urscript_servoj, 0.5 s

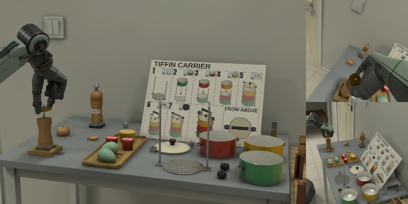R joints 46 3 123 30 -98 -25, 458 -211 154, 2 17 -98, 99 -11 0, 25, tips 19 25 149, 20 85 150, 8 54 76, -13 51 67. Torso joints 722. Camera -801 -901 489, 94 25 -22, 26 -97 1
servoj([0.7994, 0.0448, 2.1394, 0.5187, -1.7165, -0.4277])
rq_move(199)
set_thumb([0.019, 0.025, 0.149])
set_index([0.020, 0.085, 0.150])
set_middle([0.008, 0.054, 0.076])
set_ring([-0.013, 0.051, 0.067])
set_torso([0.722])

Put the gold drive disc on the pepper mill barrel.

servoj([0.8008, 0.0317, 2.1124, 0.5208, -1.6861, -0.4553])
rq_move(233)
set_thumb([0.022, 0.046, 0.144])
set_index([0.023, 0.066, 0.145])
set_middle([0.008, 0.053, 0.076])
set_ring([-0.013, 0.051, 0.068])
